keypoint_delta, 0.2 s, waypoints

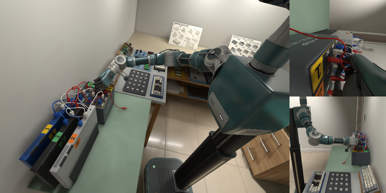R -207 544 599, -79 58 -18, 15 -11 -98, 1, tips 15 34 107, 21 55 109, 7 45 62, -10 43 56, -22 42 50. Base. Camera 716, 11 68 73, 99 -16 0

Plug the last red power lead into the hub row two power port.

R502502502506506494504506503t504511494i500488492m500500500r500500500l500500500
